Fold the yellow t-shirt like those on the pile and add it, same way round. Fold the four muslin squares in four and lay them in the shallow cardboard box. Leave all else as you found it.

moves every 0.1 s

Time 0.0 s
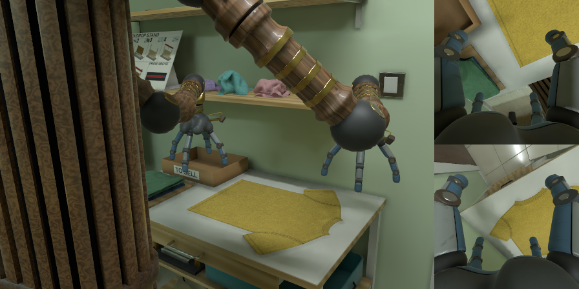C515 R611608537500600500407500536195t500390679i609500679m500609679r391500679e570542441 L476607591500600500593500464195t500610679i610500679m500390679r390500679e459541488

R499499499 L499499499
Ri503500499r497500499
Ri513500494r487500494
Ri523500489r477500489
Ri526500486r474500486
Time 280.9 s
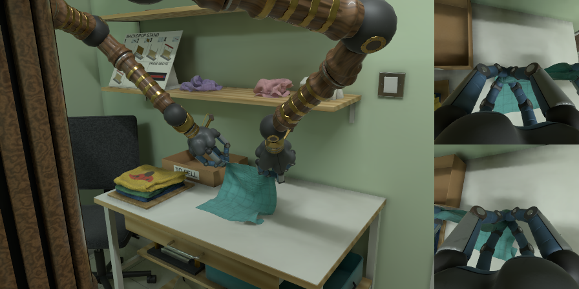C515 R548614563513575565518563424003t500487674i510497672m501510673r491502673e574493446 L501614599560574530578437502002t500511675i509501674m500489675r489498675e388486595

hold
hold
hold
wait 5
R499500500
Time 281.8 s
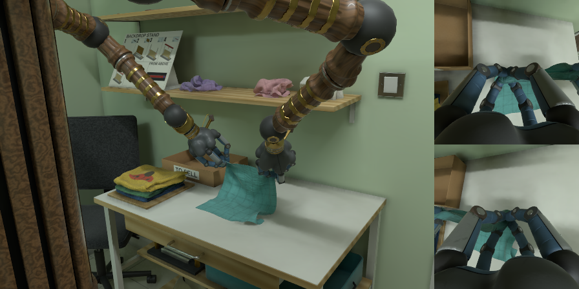C515 R548614563514574566518563425003t500488674i510497672m501510673r491502673e574493446 L501614599560574531577437502002t500511675i509501674m500489675r489498675e388486595

R502499502501500499500 L502499502501499499500
R505498505 L505499505
R508498509502501498500 L507499509502499499500
R510498512502501497500 L510498511504499498500
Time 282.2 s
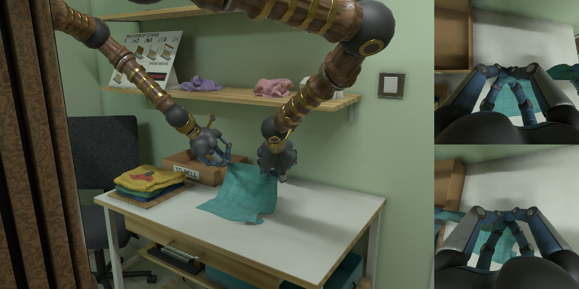C515 R550614566515573567519564426003t500488674i510497672m501510673r491502673e573494447 L503614602560573533577436502002t500511675i509501674m500489675r489498675e389487595

R511499512502501497500 L511498512504499498500e502516496
R512498512503501496500 L511498512504499498500e497518496
R511498512503501496500 L510498513504499498500e501516496
R510498512503501497500 L511498512503499498500e505511496
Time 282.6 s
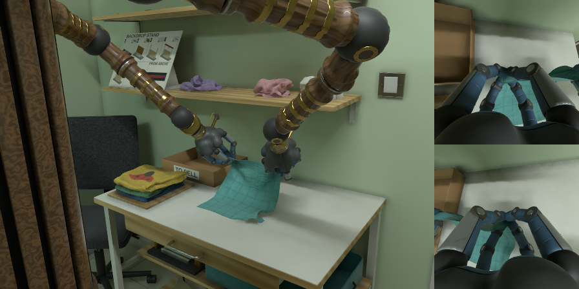C515 R556613572520570569521566428003t500488674i510498672m501510673r490502673e572497449 L509613608562569538575434499002t500511675i509501674m500489675r489498675e389493593

R510498511503501497500 L510498511503499498500e507509496
R509498509502501497500 L508498509503499498500e507507497
R507498506502501498500 L506498506503499499500e506506497
R503498504r521498485 L504499504
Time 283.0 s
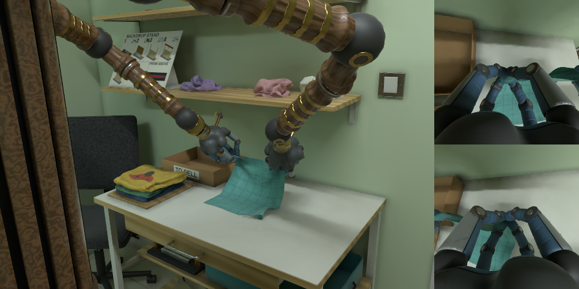C515 R560613577523567571522567429003t500488674i510497672m502510673r491502673e570499450 L513613613562567541574433497002t500511675i509501674m500489675r489498675e391496592

R501499502
L500499499
hold
hold
hold
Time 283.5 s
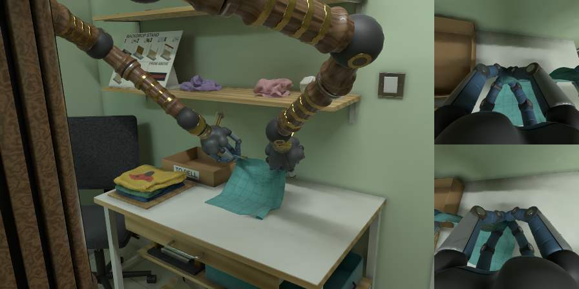C515 R560613577523566571522568430003t500488674i510497672m502510673r491502673e570500450 L513613613562566541574433497002t500511675i509501674m500489675r489498675e392496592

R497498502500500499500 L497499502
R494498506 L494499506501500500500
R492499510501501499500e493508511 L491499510502500499500
R490499512501501498500e492509513 L489499512502500499500
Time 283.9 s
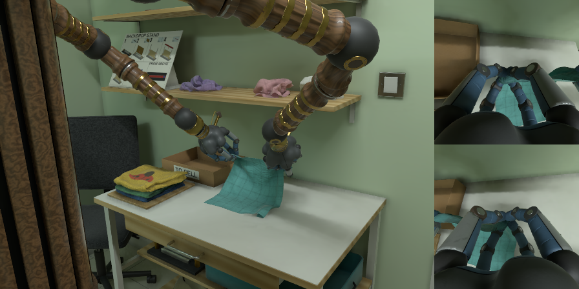C515 R558613581525565571523568430003t500488674i510497672m502510673r491502673e569501453 L511613617563565543573432496002t500511675i509501674m500489675r489498675e389496592

R488499513e491507517 L489499514502500500500
R489498513500500498500e491505517 L489499514502499500500
R491499511500501498500e491505516 L490499512
R491499510501501498500 L491499509502500500500
